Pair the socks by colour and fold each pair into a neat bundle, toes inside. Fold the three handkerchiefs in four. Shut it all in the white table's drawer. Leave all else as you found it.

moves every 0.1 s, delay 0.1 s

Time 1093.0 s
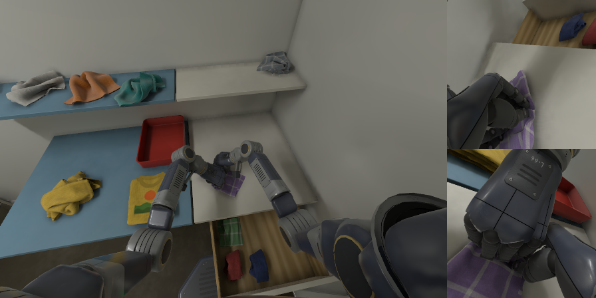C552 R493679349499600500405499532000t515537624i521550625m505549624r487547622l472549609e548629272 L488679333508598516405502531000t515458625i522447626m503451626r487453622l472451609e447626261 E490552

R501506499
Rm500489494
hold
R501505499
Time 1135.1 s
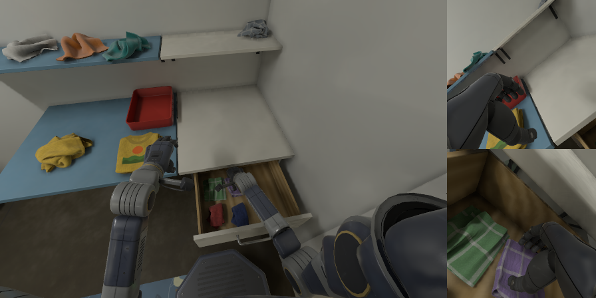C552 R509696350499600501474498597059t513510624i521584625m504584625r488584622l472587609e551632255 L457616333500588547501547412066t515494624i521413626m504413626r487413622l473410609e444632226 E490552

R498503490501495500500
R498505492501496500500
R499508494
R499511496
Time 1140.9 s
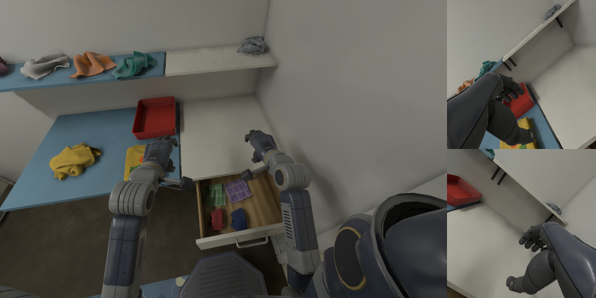C552 R525627348488588545477453585063t515508624i521586625m504586625r487586622l472588609e545632236 L457617333500588547500547412066t515494624i521413626m504413626r487413622l473410609e443633226 E490552

hold
hold
R498499499
B501500500
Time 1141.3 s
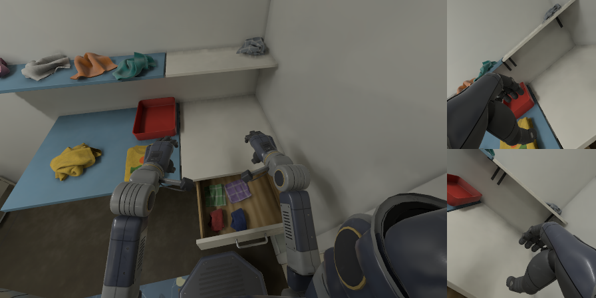C552 R525628348488588545477453585063t515508624i521586625m504586625r487586622l472588609e545633236 L457618333500588547500547412066t515494624i521413626m504413626r487413622l473410609e443634226 E490552

B508499500
B520499501
B532498501
B542498501
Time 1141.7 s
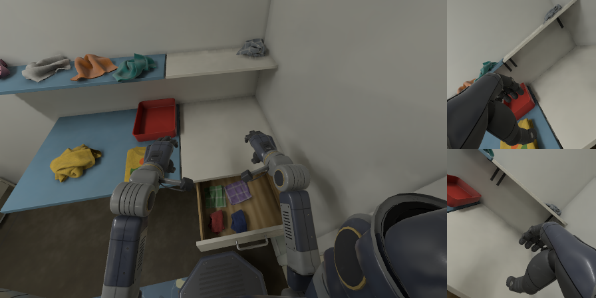C552 R525627350488588546477453585063t515508624i521586625m504586625r487586622l472588609e544633239 L456618335500588548500548412066t515494624i521413626m504413626r487413622l473410609e442634229 E490552

B549497501
B554497501
B554497502
B552497502
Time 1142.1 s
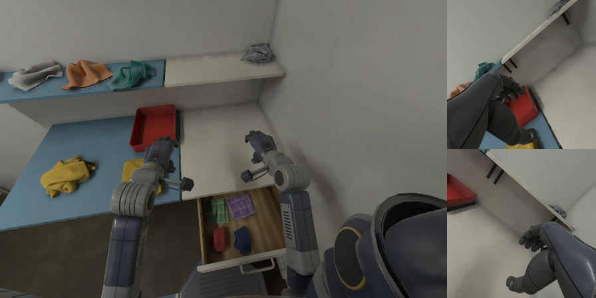C552 R526628351488589545477453586063t515508624i521586625m504586625r487586622l472588609e546632237 L458618337500588547500547412066t515494624i521413626m504413626r487413622l473410609e444633228 E490552

B547497501
B539498501
B529498501
B518499500
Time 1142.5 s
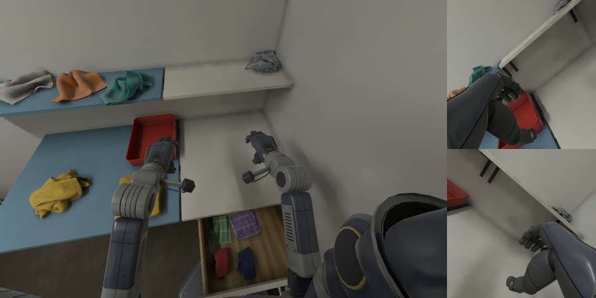C553 R525627341488588545477453585063t515508624i521586625m504586625r487586622l472588609e544631229 L456617327500588547500547412066t515494624i521413626m504413626r487413622l473410609e442633220 E490552

B507500500
hold
hold
hold
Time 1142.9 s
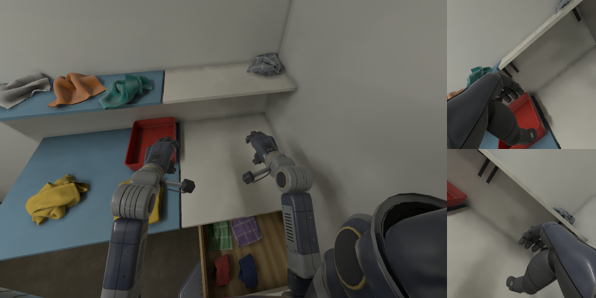C552 R527627346488588545478453586063t515508624i521586625m504586625r487586622l472588609e545631233 L458617332501588547499547412066t515494624i521413626m504413626r487413622l473410609e443633224 E490552

hold
hold
hold
hold
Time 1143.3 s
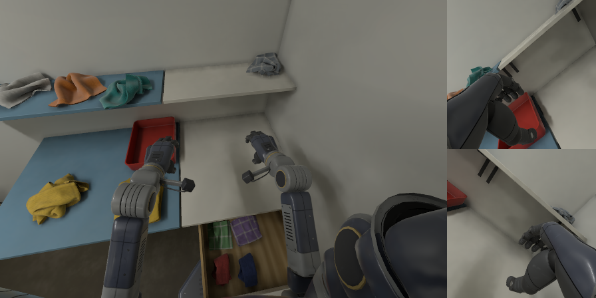C553 R525626350488588545478453586063t515508624i521586625m504586625r487586622l472588609e543630237 L457616336501588547499547412066t515494624i521413626m504413626r487413622l473410609e441631228 E490552

hold
hold
Rt501500500
Rt519505501i501511499m500505501r500501500
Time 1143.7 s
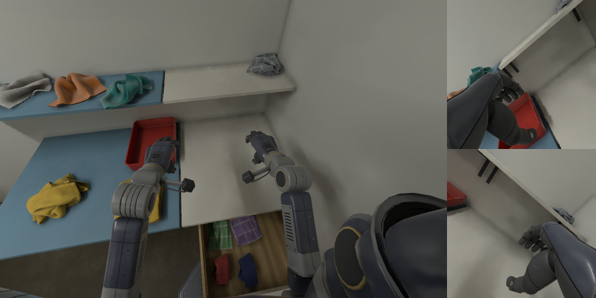C553 R525626350488588545478453586063t515508624i521586625m504586625r487586622l472588609e543630237 L457616336501588547499547412066t515494624i521413626m504413626r487413622l473410609e441631228 E490552

Rt544532494i502528493m500523501r499513500l499504499
Rt554557477i504545482m500547492r498530496l496511496
Rt535573460i504539480m500554481r496546485l491524486
Rt499569455i504529479m500542478r496539482l490529479
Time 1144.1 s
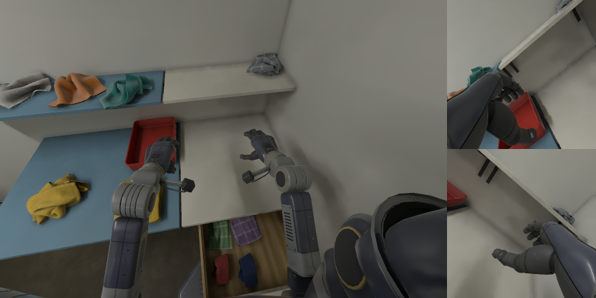C553 R525626350488588545478453586063t558534619i523613619m504610626r487600622l471592608e543630237 L457616336501588547499547412066t515494624i521413626m504413626r487413622l473410609e441631228 E490552

Rt485544469m500521484l493521483
Rt487520486i501506494m500507494r499508493
Rt495501500i496489511m500491507r500499500
Rt496484511i490459527m499451522r501477512l500491507
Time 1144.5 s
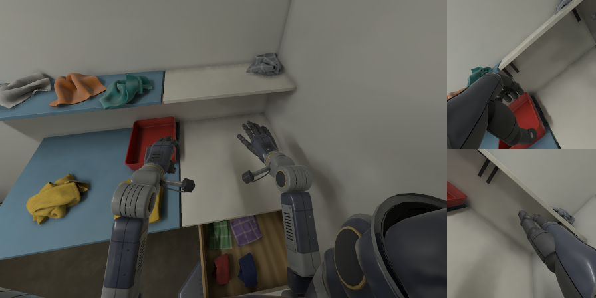C553 R525626350488588545478453586030t560601575i527642599m504651604r483639604l461620588e543630236 L457616336501588547499547412066t515494624i521413626m504413626r487413622l473410609e441631228 E490552

Rt487470514i490427528m500407503r504427510l505457517
Rt475458507i495422514m502408464r507408474l514426497
Rt468458495m503444453r506431450l515433468
Rt477470492r504472457l505461457
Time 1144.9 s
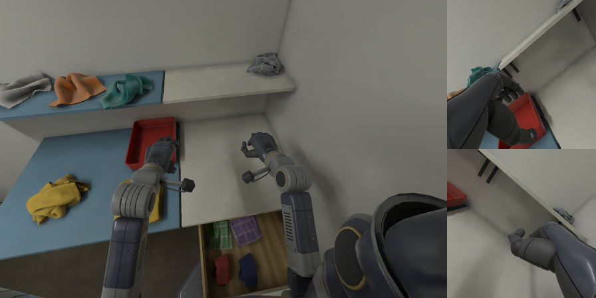C553 R525626350488588545478453586000t540568588i516564628m505550597r488551600l473560598e543630236 L457616336501588547499547412066t515494624i521413626m504413626r487413622l473410609e441631228 E490552

Rt487486496r501496483
Rt495497497i501495498m500499494r500499494l504500490
R499498500t498498499i500497499r500501495l502500497
R499492503501501500500t498498498
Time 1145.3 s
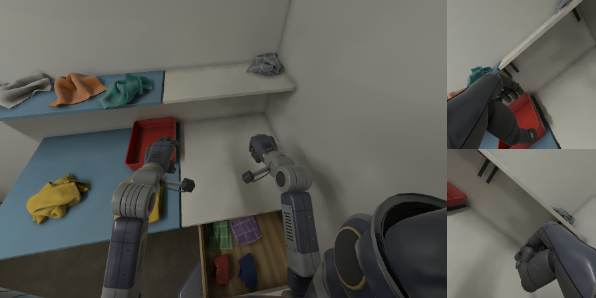C553 R525625350488588545478453586000t523546582i517549625m506544576r490539569l477539561e543630236 L457616336501588547499547412066t515494624i521413626m504413626r487413622l473410609e441631228 E490552

R500484507501502500500i500499500
R500477512502502500500i500499500
R500473516502503500500
R501470519503504501500
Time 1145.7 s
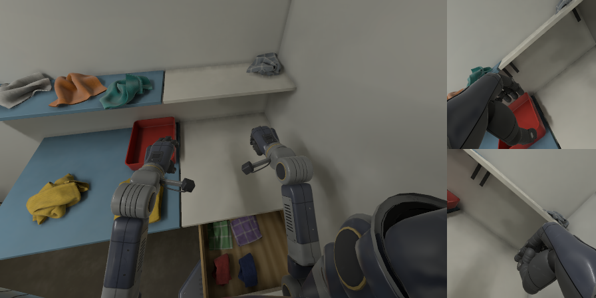C553 R526618355489587548480451585000t521545580i517548625m506543574r490540566l478538560e546631244 L457616336501588547499547412066t515494624i521413626m504413626r487413622l473410609e441631228 E490552

R501468521503504501500
R501468523503504500500
R501469524503504500500
R502469525503504500500
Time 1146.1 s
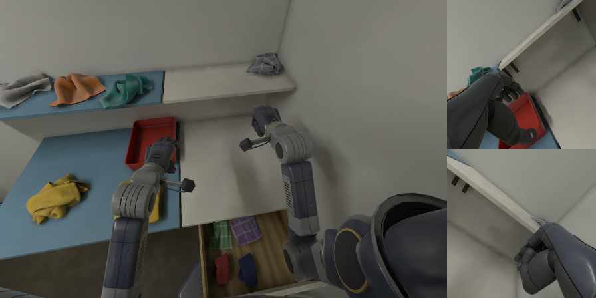C553 R527605364491585551485448584000t521545580i517548625m506543574r490540566l478538560e551631263 L457616336501588547499547412066t515494624i521413626m504413626r487413622l473410609e441631228 E490552

R502469527503505500500
R502469528502506500500
R501471529502505501500
R501475530503505501500
